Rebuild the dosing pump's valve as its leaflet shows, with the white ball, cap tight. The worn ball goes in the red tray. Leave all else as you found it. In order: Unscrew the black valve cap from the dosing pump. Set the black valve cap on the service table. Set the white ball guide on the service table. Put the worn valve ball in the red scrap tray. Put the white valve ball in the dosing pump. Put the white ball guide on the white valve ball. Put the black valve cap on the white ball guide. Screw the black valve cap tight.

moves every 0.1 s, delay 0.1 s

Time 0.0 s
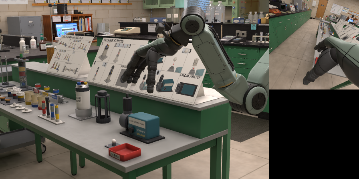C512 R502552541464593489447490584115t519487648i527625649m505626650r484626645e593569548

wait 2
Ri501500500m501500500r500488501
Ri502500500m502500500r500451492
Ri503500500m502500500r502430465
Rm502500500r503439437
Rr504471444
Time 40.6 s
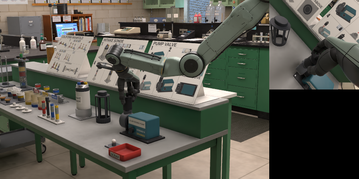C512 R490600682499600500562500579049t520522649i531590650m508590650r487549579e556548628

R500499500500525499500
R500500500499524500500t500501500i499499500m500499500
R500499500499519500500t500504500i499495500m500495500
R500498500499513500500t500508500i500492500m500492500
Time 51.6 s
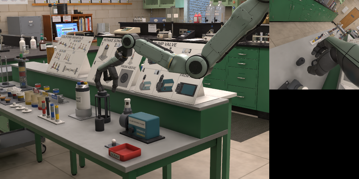C512 R472587685499600501412499547047t520523649i530589650m508589650r487548580e574559634

R544502493499502499500t500509499i500496500m500495499r500500499
R533507494t499500500i499500500m500499500r499500500
R521510497t500499500i500499500r500500501
R509507499t500497500m500501500r500500501
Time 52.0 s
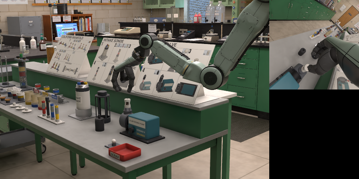C512 R489588682499600500413499549041t519527648i530588650m508586650r486548579e585567630

hold
hold
R500500500500501499500
hold
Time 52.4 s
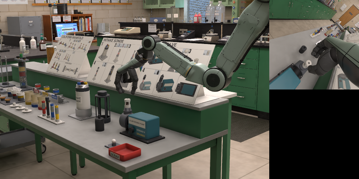C512 R490589682500600500413500549043t519525648i531587650m508587650r486548580e586567630

R500500500500500500500
R500502500t500502500i500498500m500498500
R500510500t500500501i500501500m499500500
R501517500t500504500i500498500m500498500r500500499
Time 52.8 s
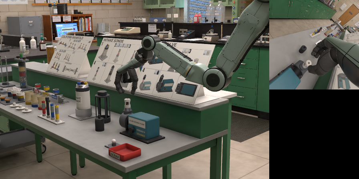C512 R490590682500600500413500550041t520526648i531586650m508586650r486548580e586567630

R501517500t500501500r500500499
R500515499i500499500m501500500r500500499
R500514499t500505499i500498499m500498499
R500512500t500501500i500499500m500498500r500500501
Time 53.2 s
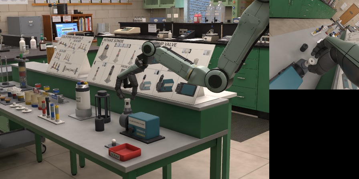C512 R490597682500600500413500550039t520528648i531585650m509585650r486548579e588569628

Rt500502500m499499500
Rt500505499i500497500m500497500r500500498
Rt500500501i500499500m500499500r501500500
R500500500t500503500i500497500m500496500r500500501
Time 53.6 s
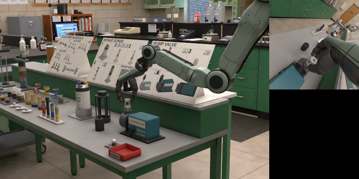C512 R490600682500600500413500550032t520532648i531583650m508582649r486548579e588569628

Rt500504501i500494501m500493501r500500501
Rt500504500i500491500m500490500
Rt500504500i500495500m500496500
Rt500499500i500495500m500500499
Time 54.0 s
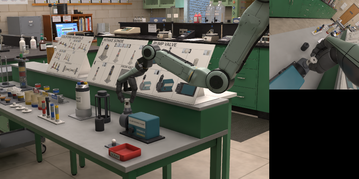C512 R490600682500600500413500550023t520534649i531576650m508575650r487548580e588569628

Rt500504499i500499499m500498499
Rt500509498i499496499m500495499r500500497
Rr500500496
hold
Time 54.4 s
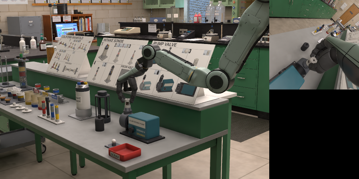C512 R490600682500600500413500550021t520535649i531575650m508575650r487548578e588569628

Rt500508498r500500497
Ri500496499m500496498r500500497
Rr500500497
Rr500501497
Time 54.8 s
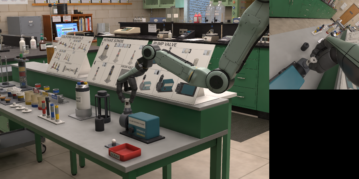C512 R490600682500600500413500550021t520536649i531575650m508575650r487548574e588569628

R500495500r500501497
R500488500
R500484500r500501497
R500483500
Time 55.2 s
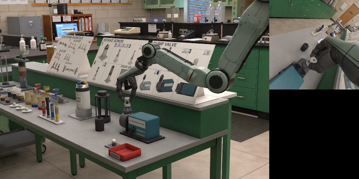C512 R490596682500600500413500550020t520536649i531575650m509575650r487549570e587568629

R496480496500498500500
R489479491500497500500r500501498
R478492484500496500500
R467511476500493500500
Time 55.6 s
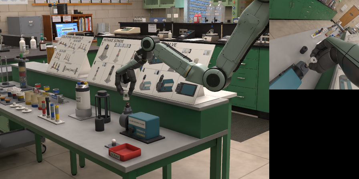C512 R486588679499600500412499547020t520536649i531575650m509575650r487551568e583566629

R464525473499492499500t501509498m499495499r500501500
R467532475500493500500t501510497i499495498m499494498
R476540482500495501500t501512497
R487547489i499495498
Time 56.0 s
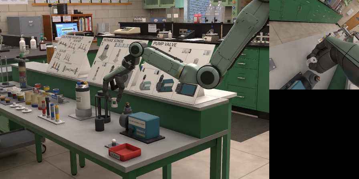C512 R472600668501600500407501537020t520536648i531574650m508575650r487552567e577564627

R494550494
R497549498
R498541499t500511497
R499530499
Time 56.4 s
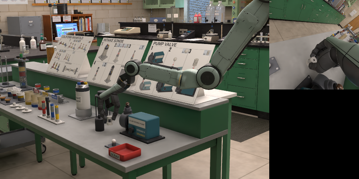C512 R469621666501600500407501536019t520536648i531574649m508575650r487552567e577564626

R500521500
R501515500
R501509500t500510497
Rt499507498i499497499m500496498
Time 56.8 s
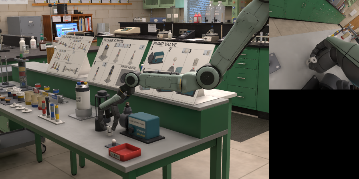C512 R469630665500600500407501536019t520536648i531574649m508575650r487552567e577564626

R500501500
hold
hold
Rt500503500i500499500m500498500
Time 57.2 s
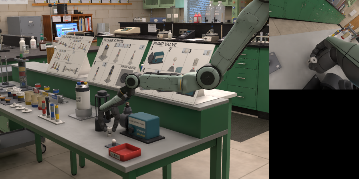C512 R468630665500600500407500536020t520536648i531575649m508575649r487552567e577564626

Rt500499500i501500500m500500501
Ri500501500m500501500
hold
Rt500499500i499502500m500501500
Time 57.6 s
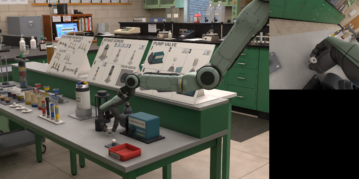C512 R469630665500600500407500536023t520534649i531576650m508576650r487552567e577564626

Rt500498500i500502500m500502500
Rt500494500i500507500m500508500r500499502
Rm500508500r500498506
Rt500497500r500497508
R500499500m500502500r500498508
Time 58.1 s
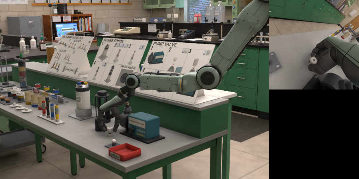C512 R469631665500600500407500536034t520529649i531581650m508582650r487551570e577564626

R500490500r500499506
R500478500r500500504
R500467500i500501500
R500460500
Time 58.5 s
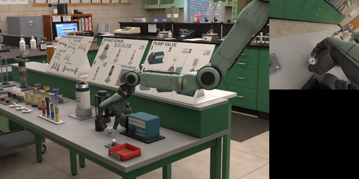C512 R469624665500600500407500536036t520529649i531583650m508584650r487549579e578564625

R502457501500501500500r500500501
R504458503499504502500m500499500
R510468506498509504500t500504500i500497500m500496500
R516480508498513506500t500505500i500496500m500495500
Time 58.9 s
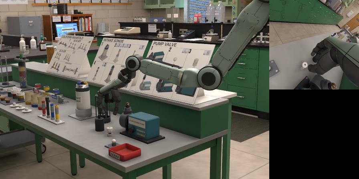C512 R470606666497600499409497541036t520529649i531584650m508584650r487549580e580566625

R519488509498516507500
R520491510497517508500t500501500i500501500m500499500
R519492509497517508500t500504499i500499500m500498499r500500499
R519492509498516507500t499500500m501499500r500499500
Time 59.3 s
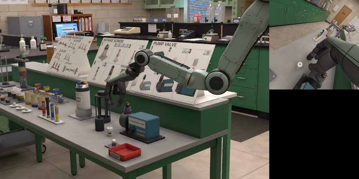C512 R478600670485599497422489562028t520533649i531581650m508579650r487549580e589571622

R519492509498516507500t500502500i500499500
R519492509498517508500t500505499i500498499m500497499r500500498
R519492509498517508500t500499500i500499500m500501500r500501500
R519492508498516508500m500501500
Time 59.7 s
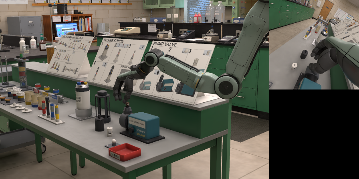C512 R486596674472596500442483580022t520537648i531579649m508577649r487548579e598574618

R518492508498516507500i500500501r500500501
R517493508498515507500
R515501507498511505500
R512511505499506502500
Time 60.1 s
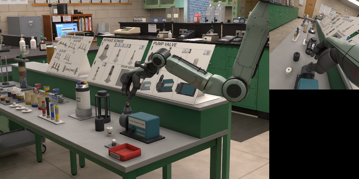C512 R492593678462593504462481591026t519534648i531579650m508579650r487549579e603576616

R507512503
R502505502
hold
R500500500
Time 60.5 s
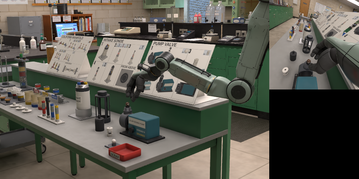C512 R496596679461592505467481593026t519534648i531579650m508579650r487549579e606577615

Ri500499500
R497504501t500501500
R492511504500501500500t501505499i500497499m500498499r500500498
R491513505t500501500i500499500m500499500r500500501
R493512503t500502500i500499500r500500501
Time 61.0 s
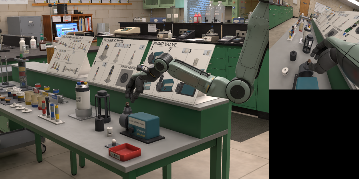C512 R494599680461592505468481593023t520536648i531577650m508578649r487549579e604576615

R495511501t500504500i500498500m500498500r500500498
R496511501t500498500i500501500m500501500r500500499
R497507501t500498500i500501500m500500501r500500501
R499503500t500497501r500500502
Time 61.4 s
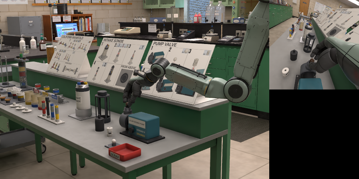C512 R491604681461592505468481593021t520537648i531576650m508577649r487548578e603576616

hold
Rm500499499
Rt500503500i500496500m500495499
R500500500t500506500m500494500
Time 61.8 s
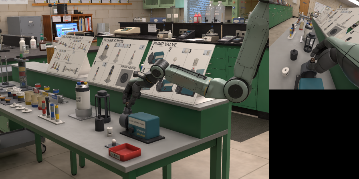C512 R491604681461592505468481593022t520535649i531577650m508576650r487549580e603576616

Ri500495500
Rt500505500i500495500m500495500
Rt500505500i500495500m500499500
Rt500502499i500499499m500498499
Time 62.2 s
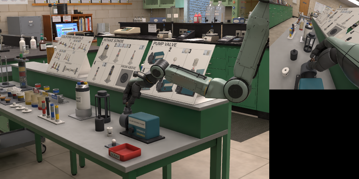C512 R491604681461592505468481593012t520540649i531572650m508571650r487549580e603576616

Rt500506498i499499499m499497499r500500498
Rt501508497i499497499m499495498r500500496
Rt501507498i499497499m500496498
Rt500507498i499496499r500500496
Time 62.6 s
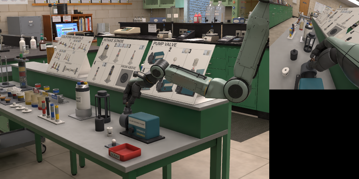C512 R491604681461592505468481593011t520542648i531573650m508571650r487549577e603576616

Rr500500497
Rt500507498r500500497
R500499500i500495499r500501497
R500490500m500496499r500501497
